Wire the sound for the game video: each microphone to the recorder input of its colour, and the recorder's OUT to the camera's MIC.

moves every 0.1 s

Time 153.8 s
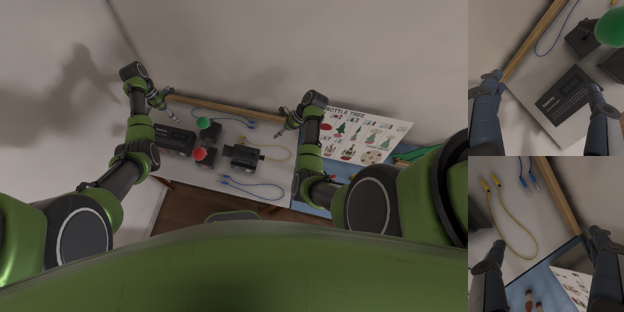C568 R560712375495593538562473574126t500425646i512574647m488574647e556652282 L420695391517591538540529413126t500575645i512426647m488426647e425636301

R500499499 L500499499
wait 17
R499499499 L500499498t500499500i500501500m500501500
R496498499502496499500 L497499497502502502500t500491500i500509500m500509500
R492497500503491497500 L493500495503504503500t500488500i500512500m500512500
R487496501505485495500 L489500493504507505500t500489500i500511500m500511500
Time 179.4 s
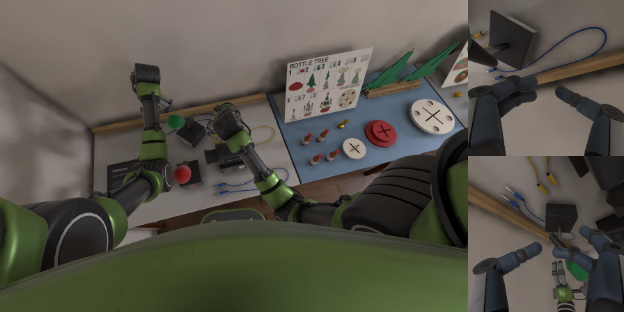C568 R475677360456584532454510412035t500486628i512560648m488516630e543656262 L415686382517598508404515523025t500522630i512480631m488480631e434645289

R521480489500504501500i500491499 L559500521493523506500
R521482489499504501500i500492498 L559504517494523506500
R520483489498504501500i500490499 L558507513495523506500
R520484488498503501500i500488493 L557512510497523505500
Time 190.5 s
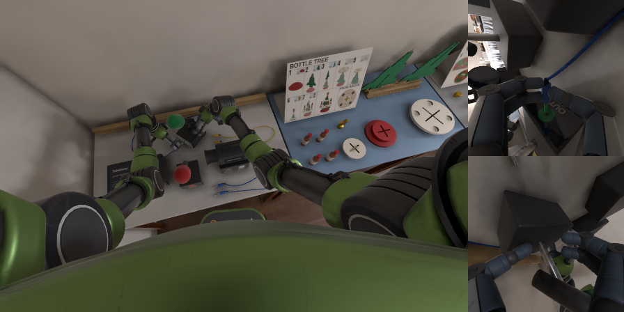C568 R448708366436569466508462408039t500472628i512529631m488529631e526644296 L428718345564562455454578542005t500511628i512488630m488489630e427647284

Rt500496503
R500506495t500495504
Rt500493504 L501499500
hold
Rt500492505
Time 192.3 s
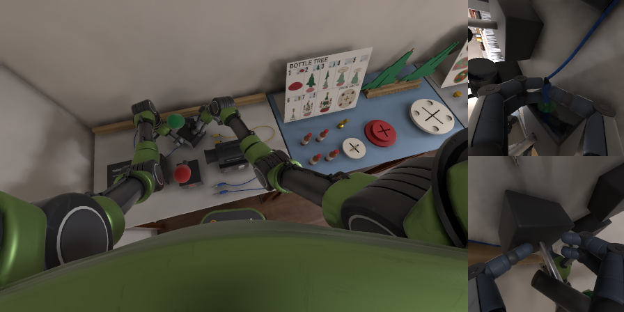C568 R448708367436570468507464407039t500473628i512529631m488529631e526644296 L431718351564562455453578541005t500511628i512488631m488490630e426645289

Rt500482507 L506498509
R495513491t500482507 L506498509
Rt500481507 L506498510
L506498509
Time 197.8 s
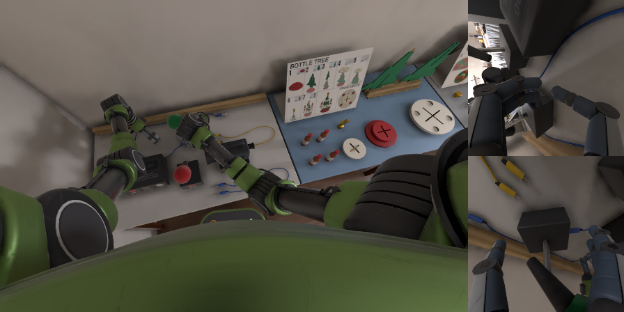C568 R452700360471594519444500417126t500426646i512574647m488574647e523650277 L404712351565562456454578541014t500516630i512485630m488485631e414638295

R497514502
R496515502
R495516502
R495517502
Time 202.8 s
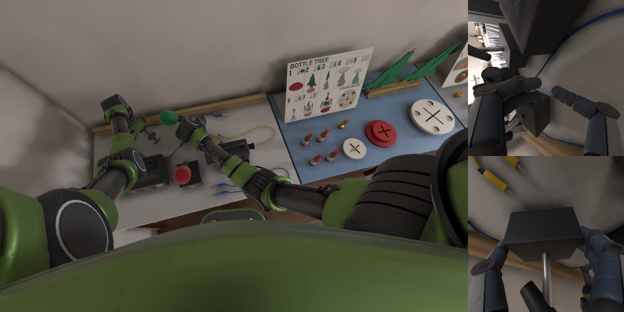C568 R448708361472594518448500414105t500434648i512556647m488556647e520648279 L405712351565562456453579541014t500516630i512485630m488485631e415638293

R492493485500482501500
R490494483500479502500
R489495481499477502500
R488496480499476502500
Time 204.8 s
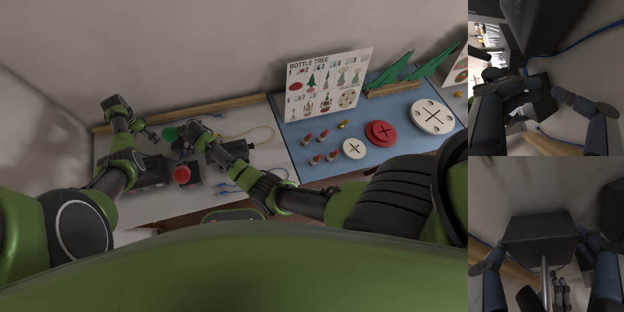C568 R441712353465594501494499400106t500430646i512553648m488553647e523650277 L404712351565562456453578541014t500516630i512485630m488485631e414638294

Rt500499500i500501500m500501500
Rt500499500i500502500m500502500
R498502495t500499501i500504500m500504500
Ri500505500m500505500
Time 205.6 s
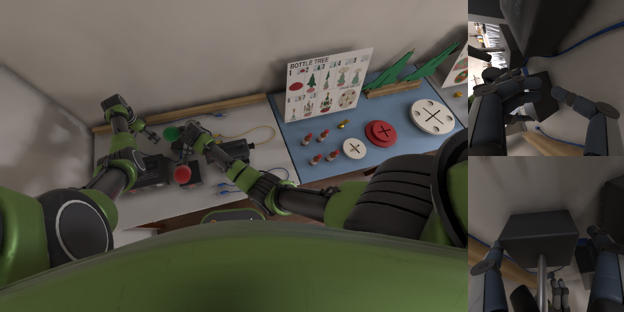C568 R440712353466594502494500400126t500424645i512571647m488572647e523650277 L405712351565562456453578541014t500516630i512485630m488485631e414638295

R502502498m500501500
hold
R502501498t500503502
hold
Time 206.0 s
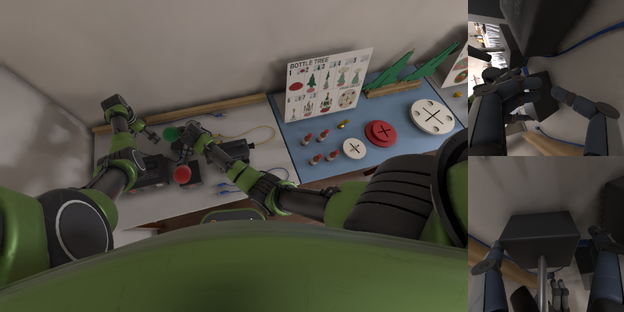C568 R440712353466594503494501400126t500424645i512573647m488574647e524650277 L405712351565562456453578541014t500516630i512485630m488485631e414638295

hold
Rt500503501
hold
hold
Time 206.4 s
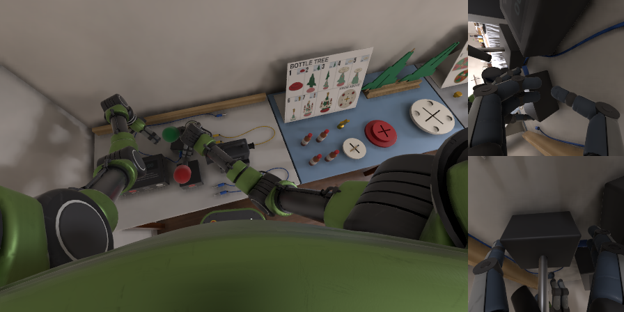C568 R440712353466594503494501400126t500426646i512573647m488574647e524650277 L405712351565562456453578541014t500516630i512485630m488485631e414638295

R502500498
R504495498
R506488498t500501500
R508483499
R508479499t500500499i500496500m500496500 Lt500504500i500496500m500496500
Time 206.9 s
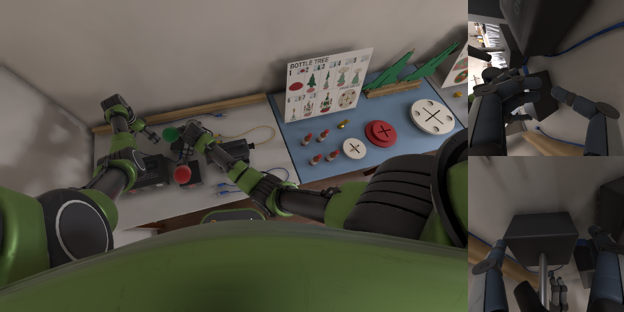C568 R442710352466594502494500400126t500427646i512573647m488574647e525651276 L405712351565562456454578541014t500516630i512485630m488485631e414638295

R508477499t500498499i500488500m500488500 Lt500513500i500487500m500487500
R509476499m500488500 Lt500520505i500480505m500480505
R509476499i500490499m500489499 L501498500t500524515i500475516m500475516
R510477499i500489499m500489499 L502496503501500501500t500524514i500473515m500473514
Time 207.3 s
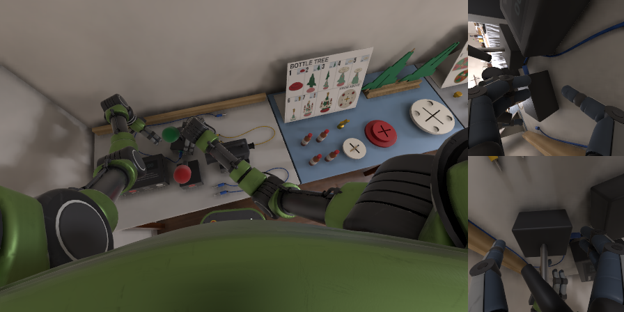C568 R444704352466594502494500400119t500425645i512561647m488561647e527651275 L405712351565562456454579541044t500531633i512471634m488470634e414638295

R512479501500501500500i500489500m500489500 L505490512504500504500t500521509i500481508
R516482504500503501500i500488500m500488500 L510483524507500507500t500513503i500488502m500488502
R526487511499508502500i500487495m500487495 L515474537511500511500t500507501
R537491517499513502500i500488491m500488491 L520467547514500513500
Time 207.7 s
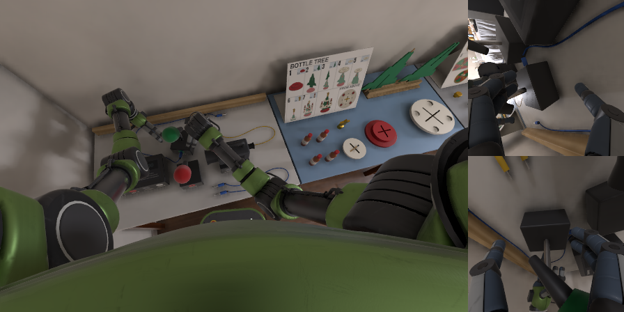C568 R448697353465594503492500400106t500425645i512548646m488547646e529652274 L406708356562567459450574545092t500556645i512446646m488446646e417638295

R549495521499518503500i500486485m500486485 L526463551516500515500
R557498523499520503500i500488489m500489489 L532463551517500516500i500499500
R563500521498522503500i500489493m500489493 L541468547517501516500
R567501519498523503500i500490498m500490498 L548474542517503516500
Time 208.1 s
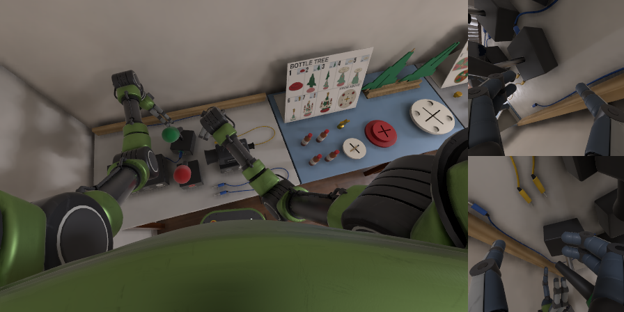C568 R466696361463592509470498405087t500425645i512529631m488529631e535654272 L415697375547584474438553557096t500557646i512444646m488445647e425639296

R569502515497523504500i500487499m500488499 L556485534516507516500
R570503513497524504500t500505501i500499499m500499499 L562496526513511516500
R569503509496524505500t500520504i500495497m500495497 L565506518510514515500
R567503507496524505500t500507500i500495500m500495500 L565511513508516514500
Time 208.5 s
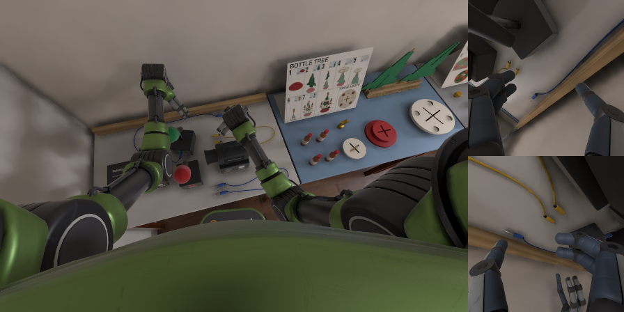C568 R488697366462591516446492416072t500432647i512521630m488521630e542656268 L434694385529594484437531571096t500557646i512444646m488445647e436641296

R564503505496523506500t500508499i500496501m500496501 L564515510507518512500
R562504503495523506500t500506498i500497502m500497502 L562518507506518511500
R560503501495523506500t500509499m500498501 L561521504507519511500
R559503499495523507500t500510499m500498500 L559522502508519510500
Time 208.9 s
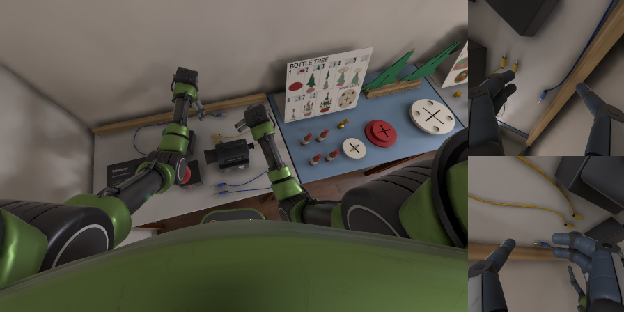C568 R508698368460589521427483433056t500443646i512516631m488516631e546656263 L453700389512598487449518584096t500557646i512444646m488445647e446641295

R557503499496522507500t500511500i500499500 L557523499509520508500
R555503498496521506500t500511497 L552524497510519507500
R546502499496518505500t500512492 L544522496510517505500
R536501498497515504500t500513486 L534518496508513503500
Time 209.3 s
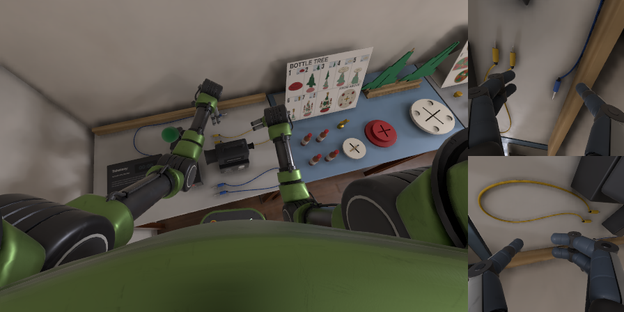C568 R526699368459587526416474453041t500457643i512515631m488515631e548657260 L470708389501600495467505594096t500557646i512444646m488445647e453643292

R522501499498509503500t500512487 L521511498506508501500
Rt500511492
R503500499t500510497
Rt500509499
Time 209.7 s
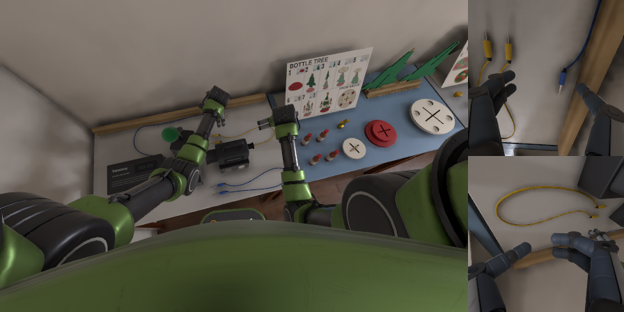C568 R532699368458586528413471460028t500470630i512515631m488515631e549657260 L476711389500600500474500597096t500557646i512444646m488445647e454644290

Rt500511499m500499500 L500499499500500500500
Rt500510494i500493496m500492496
Rt500503500i500500499m500499500
Rt500503499i500498499m500499499
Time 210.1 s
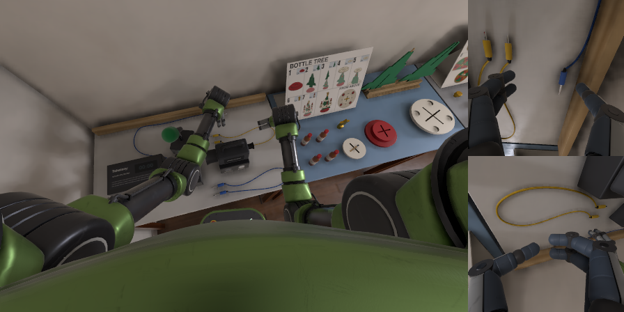C568 R532699368458587528413471460012t500483627i512512629m488512629e549657260 L476711389500600500474500597096t500557646i512444646m488445647e454644290

Rt500509496i500495498m500495498
Rt500500501i500501501m500501501 L499499499
R498499499t500499503i500504502m500504502 L498499499
Ri500505502
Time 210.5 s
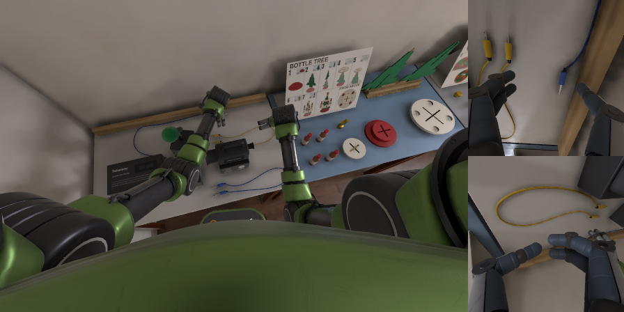C568 R532699368459587528413471460008t500486627i512511629m488511629e549657260 L476711389500600500474500597096t500557646i512444646m488445647e454644290

Rt500499501
hold
hold
L499507499500501500500
L498514499500502500500
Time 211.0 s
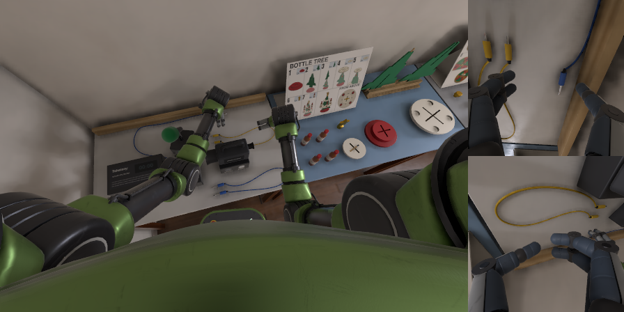C568 R531699368459587528413471460014t500484629i512515630m488515631e549657260 L476711389500600500474500597096t500557646i512444646m488445647e454644290

L498520500
L497522500500502500500
L498521500
L499520499
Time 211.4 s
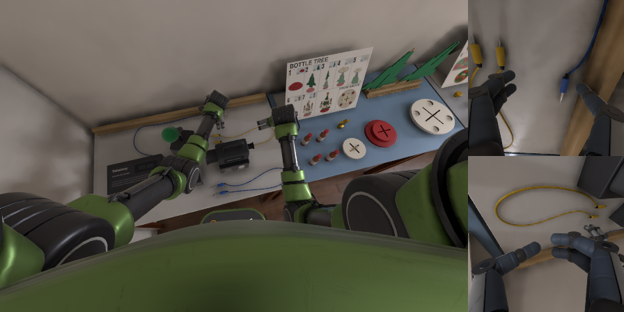C568 R531699368459587528413471460014t500484629i512515630m488515631e549657260 L475718389500600500476500597096t500557646i512444646m488445647e454643291

L499516499
L499512498t500497500i500503500m500502500
L500506497499501499500t500492501i500507501m500507501
L501501494496501499500t500497500i500504500m500503500
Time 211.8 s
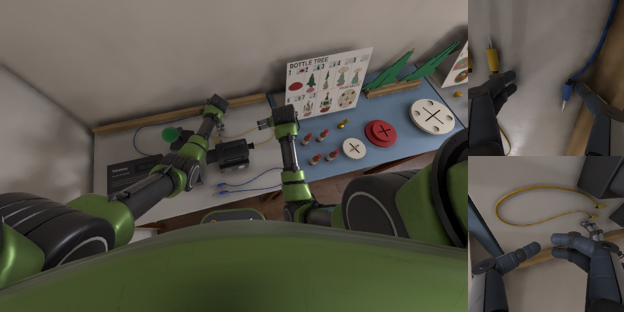C568 R531699368459587528413471460014t500484629i512515630m488515631e549657260 L475723389500600499477501597091t500554646i512447647m488447647e455642292

L502497490492500498500t500496500i500504500m500504500
L503496486489500497500t500480499i500515500m500515500
L503495484488500497500t500464495i500526498m500527498
L503496482487500497500t500461491i500530495m500530495
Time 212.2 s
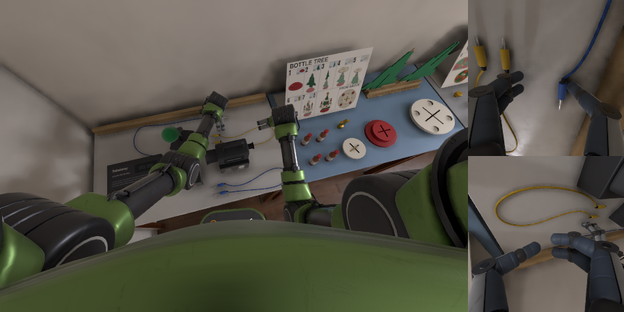C568 R531699368458587528413471460014t500484629i512515630m488515631e549657260 L476722385502599490477511597057t500536645i512462647m488462647e455641294

L503496483488500497500t500511500i500493500m500493500
L504495484489500497500t500522501i500485500m500485500
L503496487491500498500t500522502i500484500m500484500
L502496491494500499500t500506498i500495498m500495498
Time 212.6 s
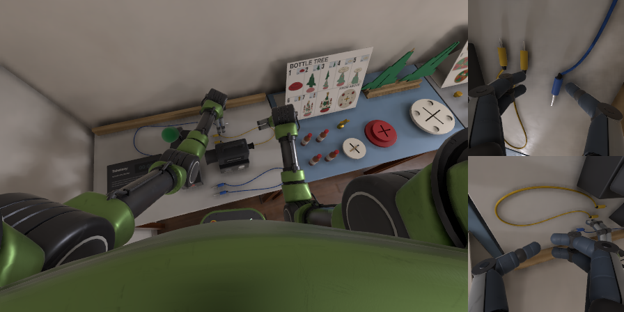C568 R531699368459587528413471460014t500484629i512515630m488515631e549657260 L477721380505597477478523595065t500541644i512459645m488460646e455640295

L500493495t500496500i500502500m500502500
L500488498t500487498i500509499m500509499
L500488501t500477494i500517497m500517497
L499490502501500500500t500498490i500504490m500503490
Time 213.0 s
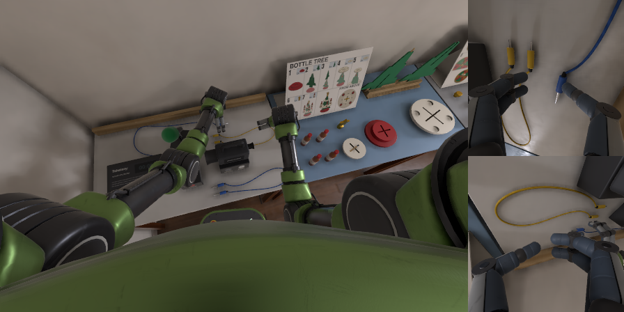C568 R531699368458587528413471460014t500484629i512515630m488515631e549657260 L477719379506597475478526594053t500534642i512464644m488464645e455640295

L499493504502500500500t500501489i500503487m500503487
L499494506504500501500t500502492i500501490m500501490
L499495507505500501500t500495496i500506495m500506495
L499496508506500501500t500493498i500507498m500508498
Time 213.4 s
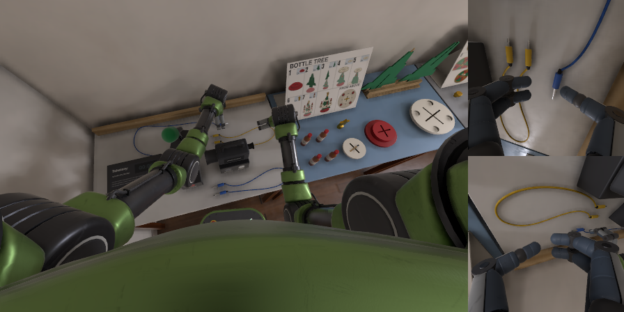C568 R531699368459587528413471460014t500484629i512515630m488515631e549657260 L477716381505597478478523595039t500528630i512472631m488472631e455640295

L499497509506500501500t500494499m500506499
L499497510506500501500t500496498i500502499m500503499
L499498509505500501500t500488494i500509497m500508497
L499499507505500501500t500499500i500502500m500502500
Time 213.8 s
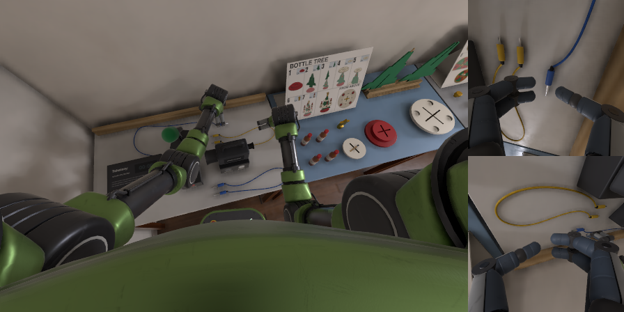C568 R531699368459587528413471460014t500484629i512515630m488515631e549657260 L477716384504599484477516596024t500520628i512479630m488479630e455641295

L499499504t500495499i500504499m500505499
L499499502t500505503i500498501m500498501
Li500498501m500498501
L499499500501500500500
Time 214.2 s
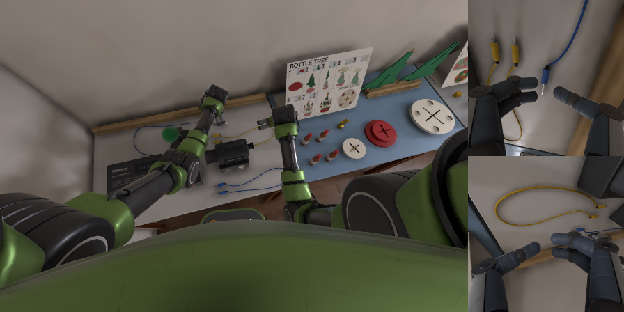C568 R531699368458587528413471460014t500484629i512515630m488515631e549657260 L477716386503599487477514596023t500520629i512480630m488481630e455641295

hold
hold
hold
L499507497500502500500
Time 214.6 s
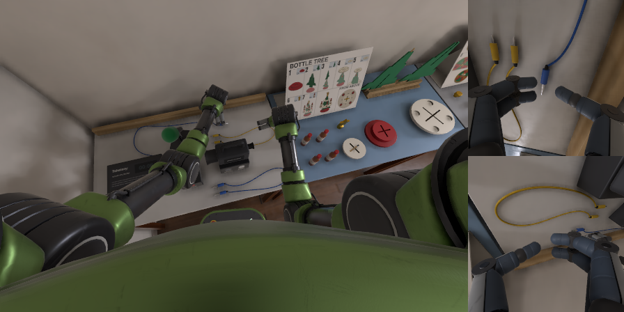C568 R531699368458587528413471460014t500484629i512515630m488515631e549657260 L476716386503599487477513597025t500522629i512479630m488480630e455641294

L497514495500504500500
L496519493500506500500
L497520493500506500500
L498518495
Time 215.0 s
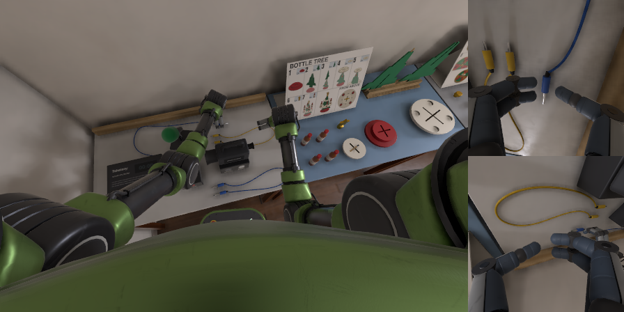C568 R531699368459587528413471460014t500484629i512515630m488515631e549657260 L476722384502599487483513598025t500522629i512479630m488480630e454641294

L499516497
L499513499
L499511499
L499508499
